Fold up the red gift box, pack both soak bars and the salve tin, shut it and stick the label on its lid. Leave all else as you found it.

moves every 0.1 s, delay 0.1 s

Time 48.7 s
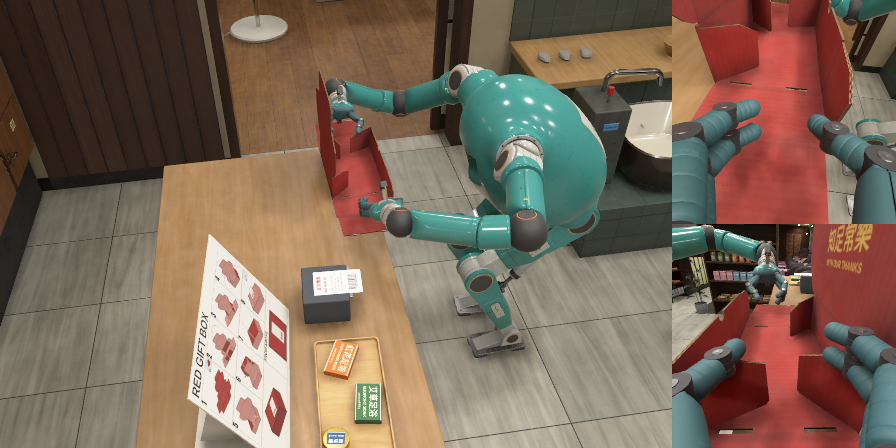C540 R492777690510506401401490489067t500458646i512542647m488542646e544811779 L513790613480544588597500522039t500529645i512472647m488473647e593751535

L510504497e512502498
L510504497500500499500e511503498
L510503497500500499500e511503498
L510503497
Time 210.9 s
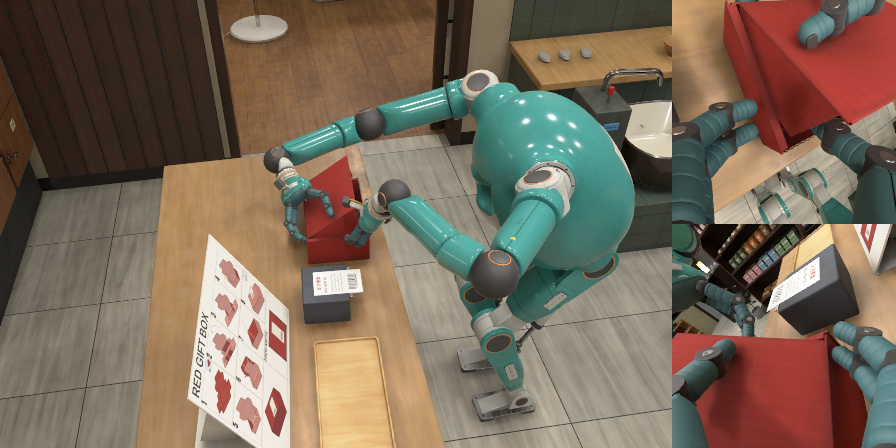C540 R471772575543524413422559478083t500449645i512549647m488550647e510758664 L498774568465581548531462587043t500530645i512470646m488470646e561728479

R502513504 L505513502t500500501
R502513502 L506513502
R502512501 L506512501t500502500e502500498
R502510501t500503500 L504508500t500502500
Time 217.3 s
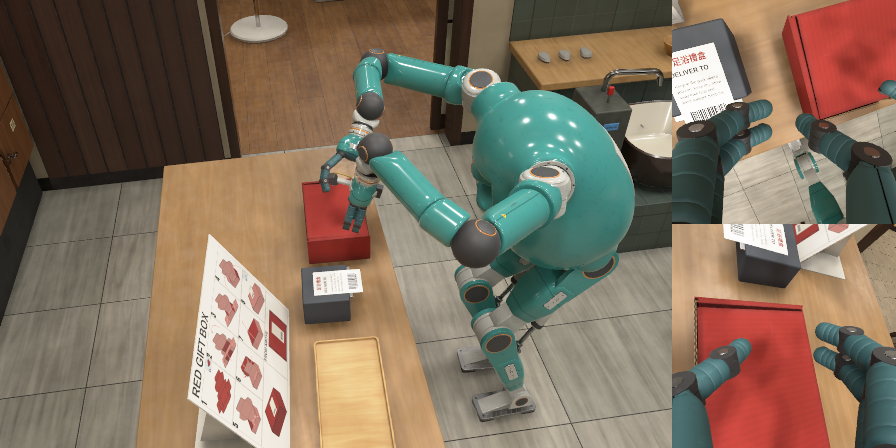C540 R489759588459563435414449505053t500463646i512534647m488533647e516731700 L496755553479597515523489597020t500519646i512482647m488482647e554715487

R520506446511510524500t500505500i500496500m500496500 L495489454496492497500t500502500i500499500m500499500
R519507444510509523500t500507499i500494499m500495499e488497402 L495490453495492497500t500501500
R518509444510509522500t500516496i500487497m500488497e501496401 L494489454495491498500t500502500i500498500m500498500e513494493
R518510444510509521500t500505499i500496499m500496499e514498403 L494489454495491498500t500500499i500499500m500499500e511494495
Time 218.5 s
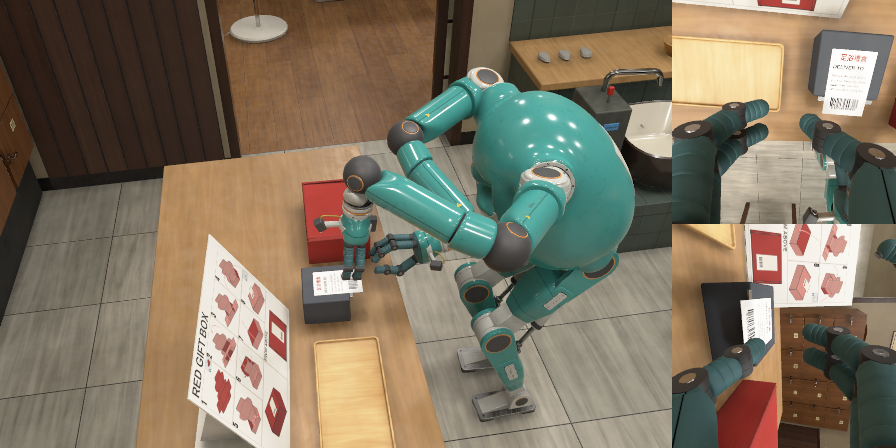C540 R510768532405520477481402495032t500475645i512524647m488524647e531734608 L492744504488599496491503600026t500522646i512479647m488479647e565711481

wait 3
R500500500
hold
hold
R496517499t500501500i500499500m500499500
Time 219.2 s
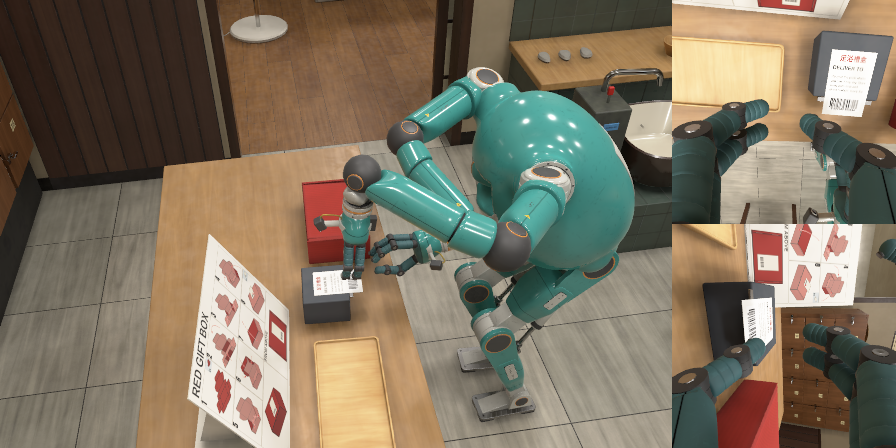C540 R510768532405521477480402495032t500475645i512524647m488524647e531734608 L492744504488599495491504600026t500522646i512479647m488479647e565711481

R491532498t500503500i500497500m500497500
R485531498t500507498i500494498m500494498
R480521499t500503500i500497500m500496500e499509502
R478512499t500505499i500496499m500495499
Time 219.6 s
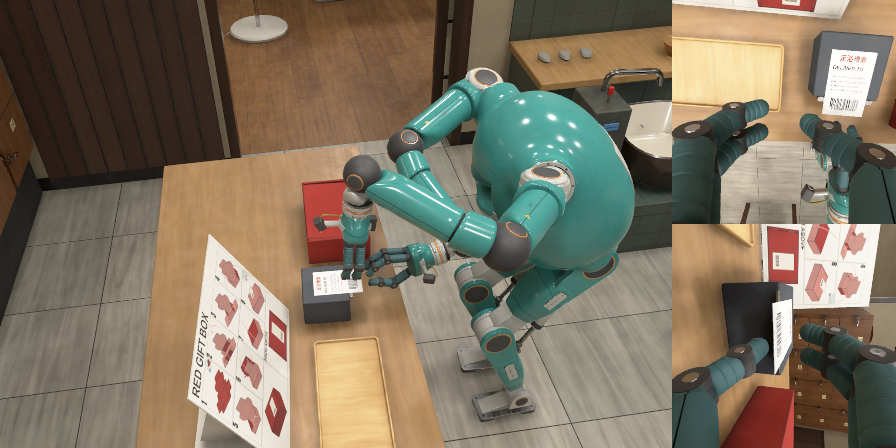C540 R505779531405521477480402495024t500479645i512520646m488520646e531741608 L492744504488599495491504600026t500522646i512479647m488479647e565711481

R480506500t500514495i500489497m500488497
R487502500t500502500i500498500m500498500
R495500500t500509497i500492498m500492498
Rt500492503i500505502m500506502
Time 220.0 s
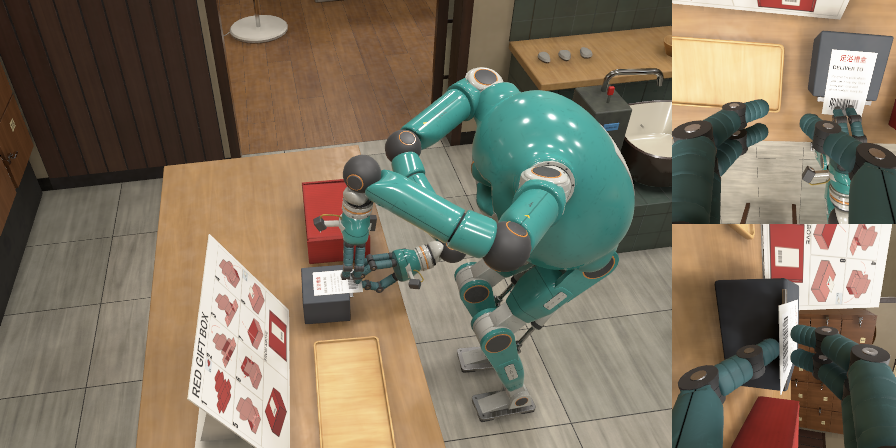C540 R498781531405521477480402495010t500487643i512514645m488513645e530742610 L492744504488599495491504600026t500522646i512479647m488479647e565711481

Rt500498503i500500502m500499502
Rt500499503i500499502m500499502
hold
Rt500505500i500495500m500494500
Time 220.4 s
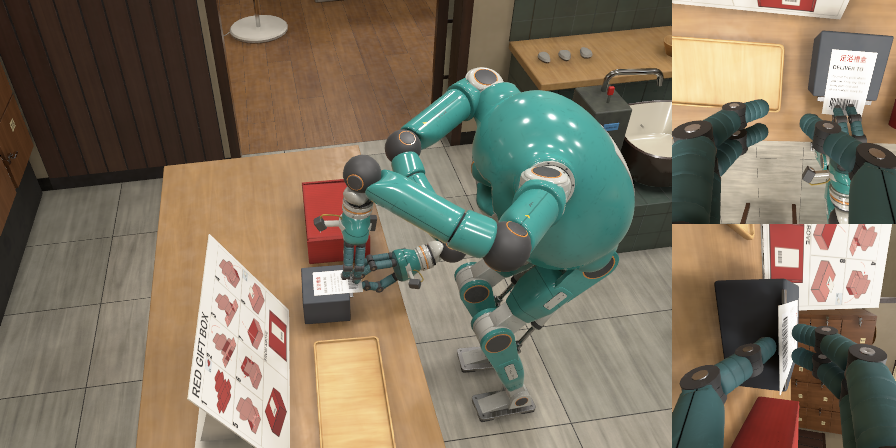C540 R498781531405521477480402495011t500485646i512514647m488513647e530742610 L492744504488599495491504600026t500522646i512479647m488479647e565711481

Rt500505500i500495500m500494500
Rt500505500i500495500m500494500
Rt500505500i500495500m500495500
Rt500501500i500499500m500498500
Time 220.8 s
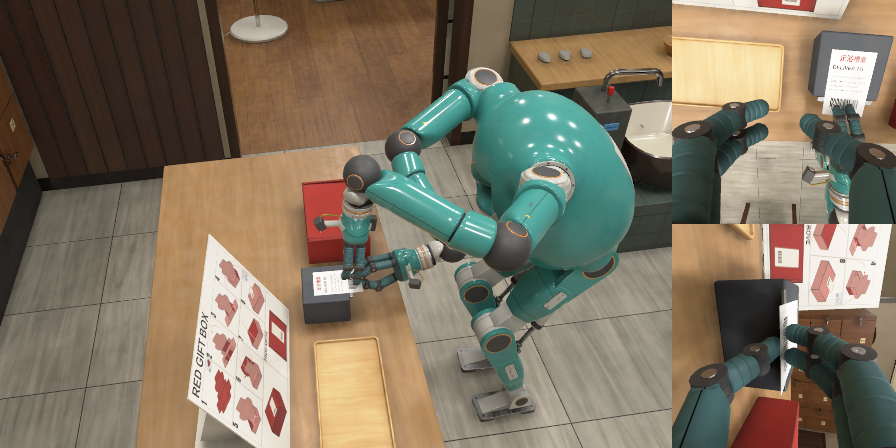C540 R498781531405521477480402495000t500491646i512509647m488507647e530742610 L492744504488599495491504600026t500522646i512479647m488479647e565711481

Rt500512494i500491496m500489495
Rt500524485i500481490m500480489
R500499500t500532477i500475485m500473483
R499493500t500531478
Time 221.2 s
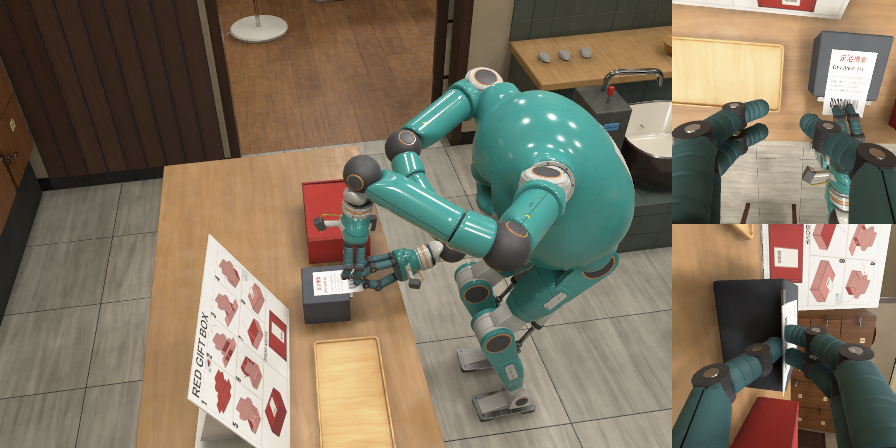C540 R498781531405521477480402495000t500493645i512507646m488506647e530742610 L492744504488599495491504600026t500522646i512479647m488479647e565711481

R498486500i500475486
R497480500t500529480m500475485
R496477500e497484502
R495474500t500526483i500477487m500476487e497481503
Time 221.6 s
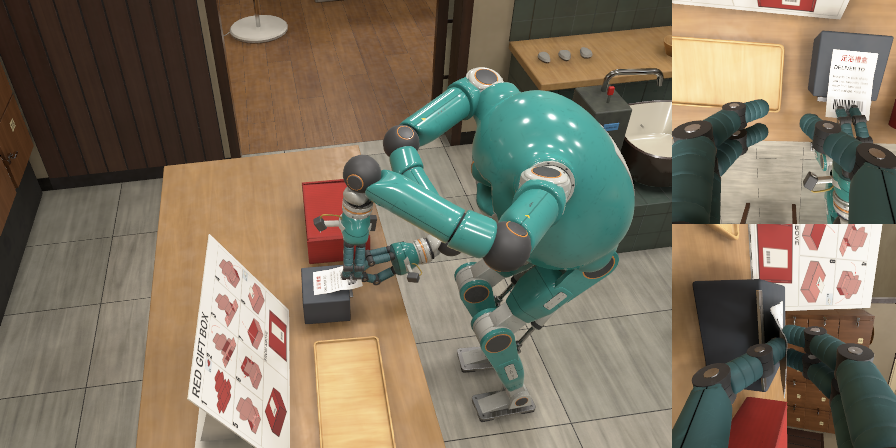C540 R497775531405521477480402495000t500495643i512506646m488505646e528739611 L492744504488599495491504600026t500522646i512479647m488479647e565711481

R495472500t500521488i500481490m500481490
R495472500t500520489i500482491m500482491
R496474500
R497484500
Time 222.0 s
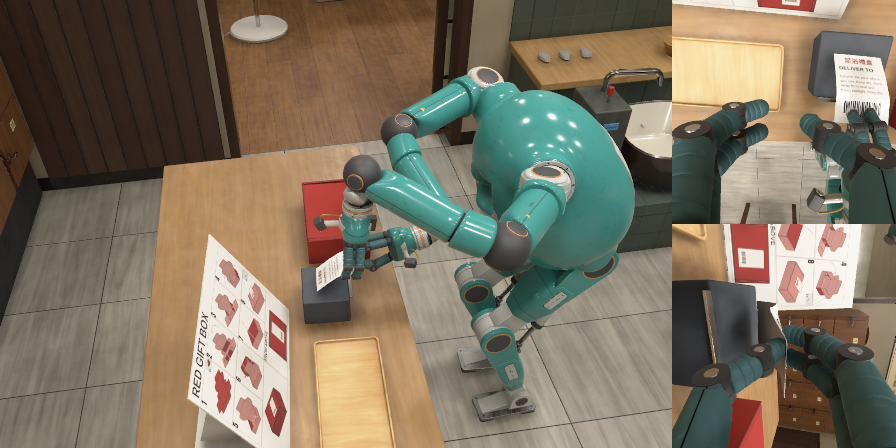C540 R495763531405521476480402495000t500494644i512506646m488505646e527732612 L492744504488599495491504600026t500522646i512479647m488479647e565711481

hold
hold
hold
B498500495
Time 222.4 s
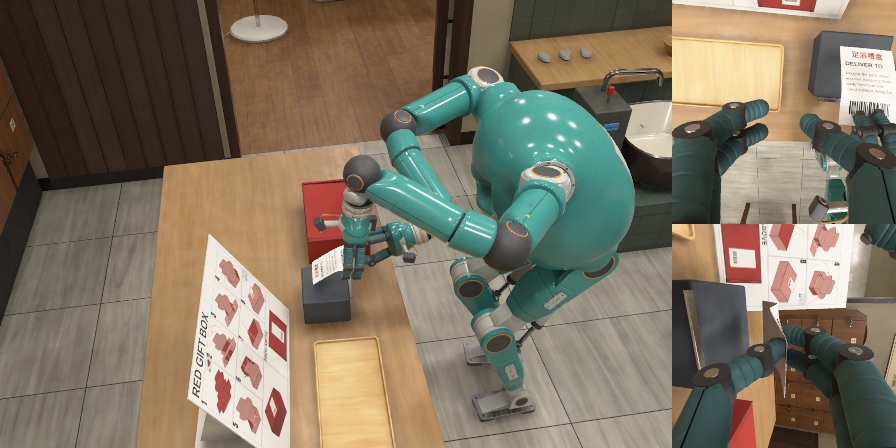C540 R495760531405521476480402495000t500494644i512506646m488505646e527729613 L492744504488599495491504600026t500522646i512479647m488479647e565711481

B492501482
B485503464
B479505448
B475506440
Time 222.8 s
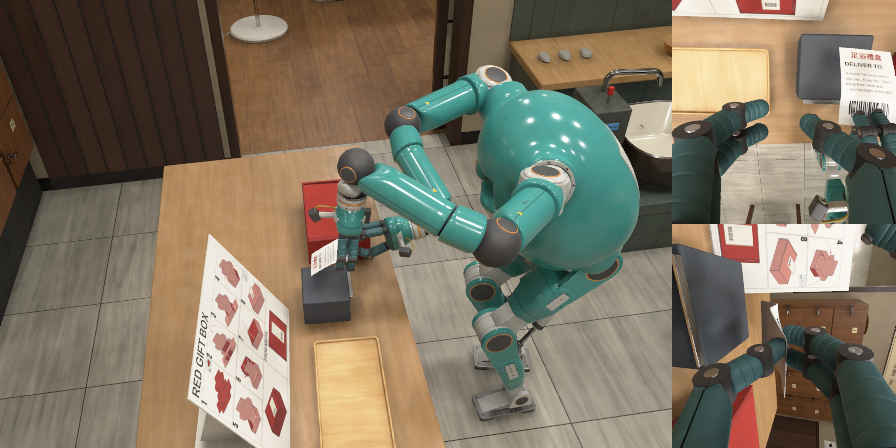C540 R493760540404521483480402497000t500494644i512506646m488505646e530730618 L489744513487599496498503600026t500522646i512479647m488479647e561711484

B475506440
B478505447
B484504460
B491502479
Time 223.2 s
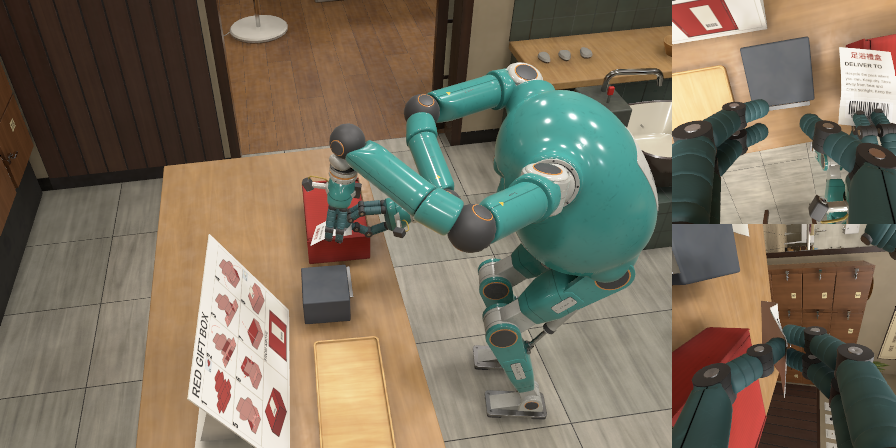C540 R494760560402521500479402500000t500494644i512506646m488505646e543730631 L485744535487599498515504599026t500522646i512479647m488479647e551711495

hold
hold
hold
hold
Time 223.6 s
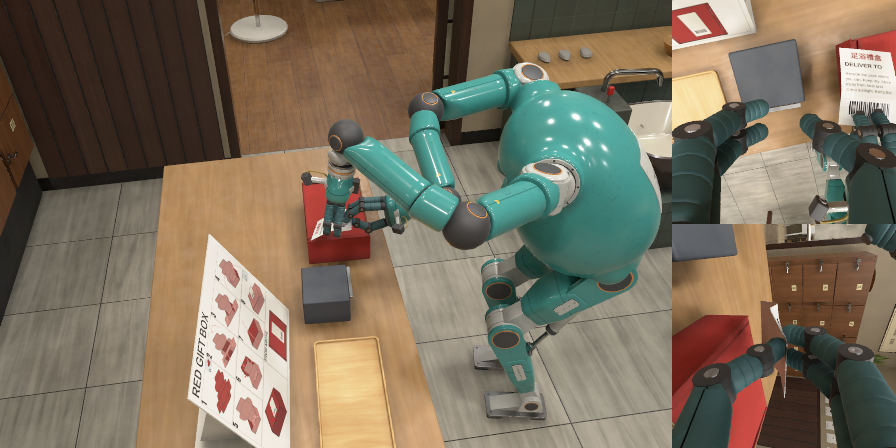C540 R494760563402521502479402501000t500494644i512506646m488505646e546730634 L485744538487599499517504598026t500522646i512479647m488479647e549711497

hold
R499497520500496495500 L496505517500496499500
R497495540501492491500 L491512536500492498500
R495493553501490488500t500521487i500480489m500480489e485482571 L487515548500491497500
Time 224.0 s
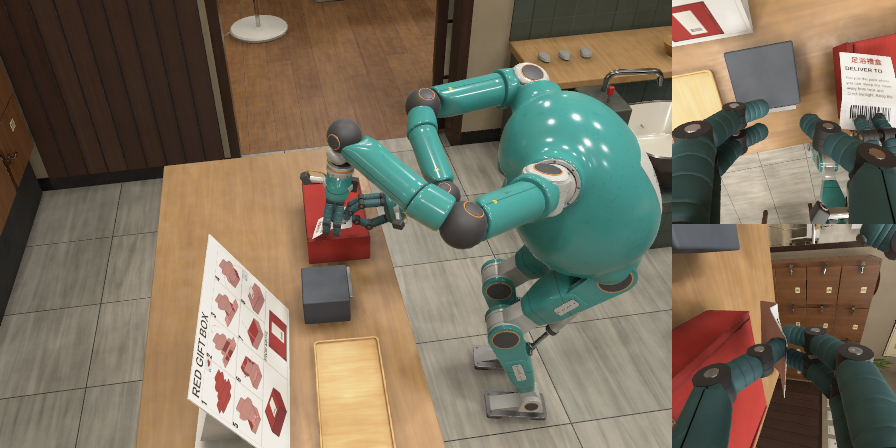C540 R494759568403525498475403499000t500494644i512506646m488505646e544729638 L484746542488599498513503599026t500522646i512479647m488479647e547711498

R496493555501490487500t500524485i500478488m500478488e492482576 L487515549501490496500
R497492554501489487500t500527483i500476486m500476486e500483576 L488515548501489497500
R497494552501490488500t500528481i500474485m500475485e507485574 L489515546501490497500
R497494544501492490500 L491512539501492498500
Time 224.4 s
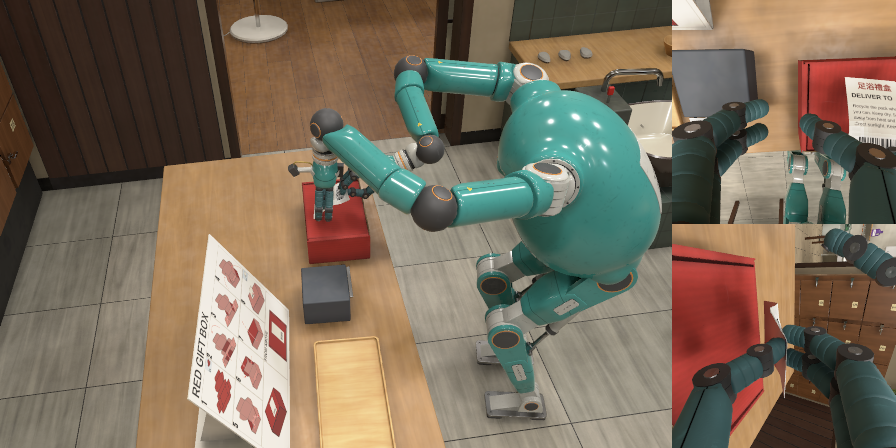C540 R492756590411542484459409492000t500495644i512506646m488505646e540721670 L477752563493600498499502600026t500522646i512479647m488479647e536713513

R498496533501494492500t500524486i500478488m500479488 L493510529500494498500
R499497516501496495500t500519489i500482490m500482490 L496505514
R499499505 L498501504501499500500
hold
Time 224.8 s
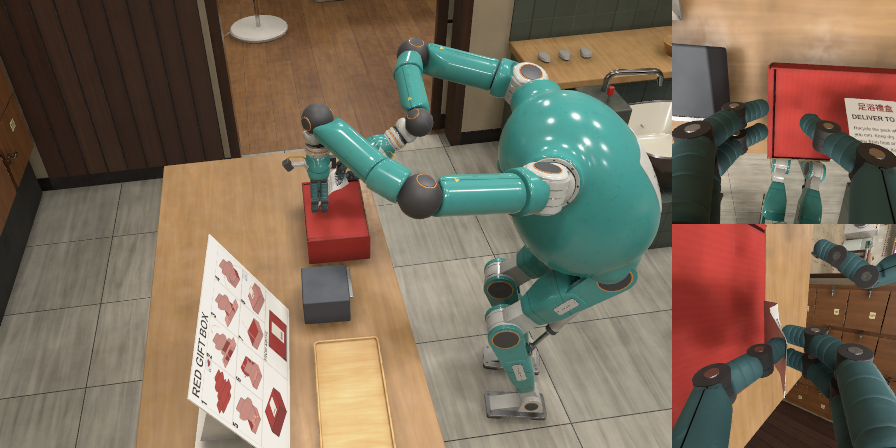C540 R491755602417550477452413487000t500494644i512506646m488505646e543718689 L475756573496600497491502600026t500522646i512479647m488479647e530714524

L500500499
hold
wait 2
R499500500
hold
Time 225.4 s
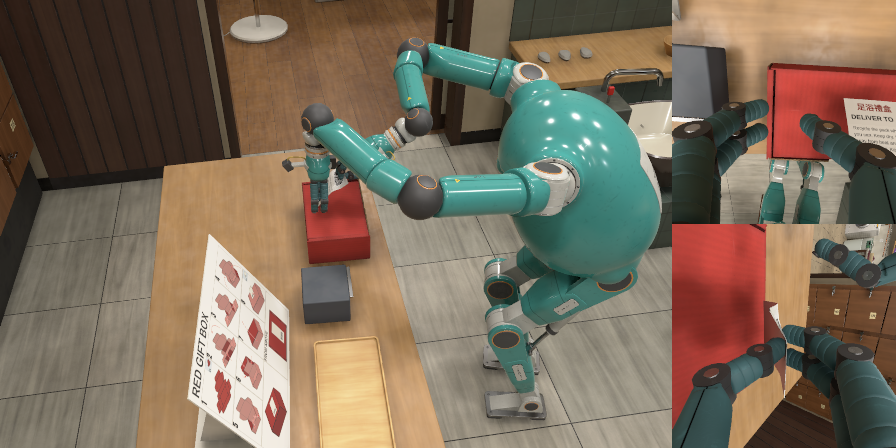C540 R491755602416550477452413487000t500494644i512506646m488505646e543718689 L475756573495600498491501600026t500522646i512479647m488479647e530714524

hold
hold
R498508499 L500504515
R497517499 L501509530
